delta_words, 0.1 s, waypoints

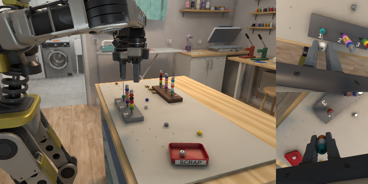R -5 196 712, 0 100 0, 17 0 99, 17. L -74 234 891, -1 100 0, 32 0 -95, 17. Base. Camera 1213, 0 33 94, 100 0 0

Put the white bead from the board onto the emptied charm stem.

R right 0 tipaway 0 close 17 L down 4 cw 1 close 17 B500500500
